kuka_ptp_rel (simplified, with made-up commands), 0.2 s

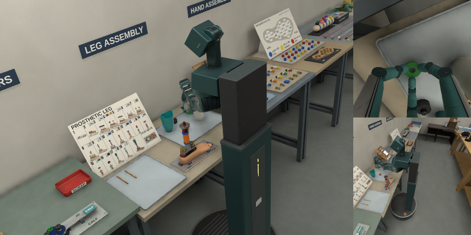R joints 33 55 43 -13 -61 -159, 598 -363 27, 0 0 -100, -63 78 0, 27, tips 0 -20 151, 20 11 152, -20 12 152. Torso joints 526. Base. Camera -830 986 1119, 66 -56 -50, -70 -70 -14

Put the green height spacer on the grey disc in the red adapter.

PTP_REL {A1 -0.04, A2 0.16, A3 2.25, A4 0.26, A5 -2.38, A6 -0.58}
GRIP(12.5)
